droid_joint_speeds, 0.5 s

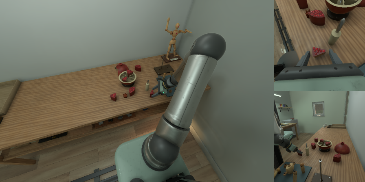R joints 48 41 9 117 48 43 -146, 442 -173 48, 28 54 -79, 89 -46 0, 66. Torso joints 483. Camera 3 126 736, 57 -20 -79, -33 -94 0

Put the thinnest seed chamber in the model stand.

[0.00, -0.03, 0.00, 0.01, -0.01, 0.02, 0.02, 0.69, 0.000]
